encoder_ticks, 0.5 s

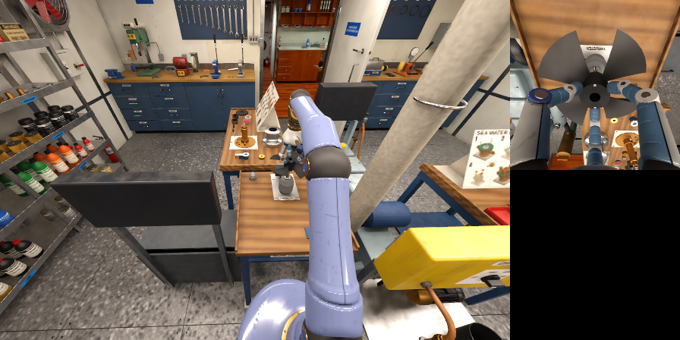R joints 4 42 3 49 -3 89 -63, 637 -22 213, 0 -1 -100, 48 88 -1, 41, tips 0 -29 146, 25 14 146, -25 14 145. Torso joints 530. Base. Camera 25 149 682, 75 -2 -66, -3 -100 0
2089,2530,2086,2602,2019,3063,1335,41,0,-29,146,25,14,146,-25,14,145,530,0,0,2048

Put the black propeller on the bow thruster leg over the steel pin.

2091,2523,2088,2693,2017,2979,1334,26,0,-9,137,2,-2,133,-2,0,133,530,0,0,2048
